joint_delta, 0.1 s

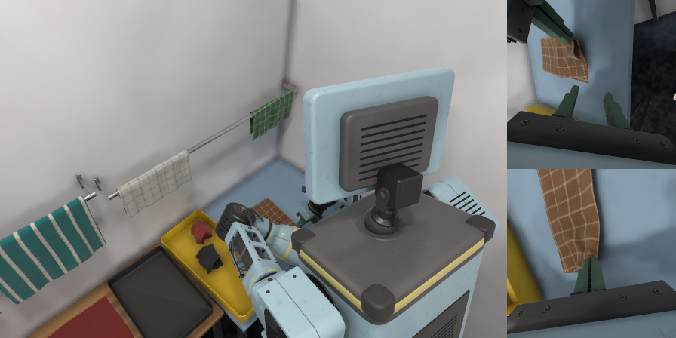R joints 36 24 -33 116 39 -93 -142, 417 -115 45, 18 34 -92, 15 -94 -31, 2. L joints 98 -4 -125 122 32 -97 44, 316 -24 60, 64 -5 -77, -76 8 -64, 45. Torso joints 464. Base. Camera -122 456 1099, 60 -39 -70, -52 -85 2

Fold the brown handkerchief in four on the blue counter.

R490506536499559519487501 B500500500
